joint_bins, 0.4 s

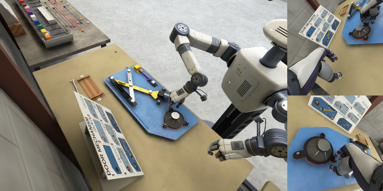R joints 105 26 -108 124 57 -80 103, 474 -35 58, 0 0 -100, 100 1 0, 18, tips 15 26 124, 15 74 126, 7 44 74, -10 40 66, -22 39 59. L joints 59 87 -39 131 90 -71 21, 422 299 162, 0 -1 -100, -91 42 0, 47, tips 15 -16 124, 24 -78 125, 6 -78 125, -10 -41 66, -21 -39 60. Torso joints 616. Base. Camera 837 440 826, -21 -60 -77, -97 25 6

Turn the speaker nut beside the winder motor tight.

131 137 124 139 125 129 130 43 128 128 128 128 124 127 128 128 128 128 128 128 128 128 128 128 128 128 128 128 129 128 123 128 128 128 128 128 128 128 128 128 128 128 128 128 128 128 129 128 128 128
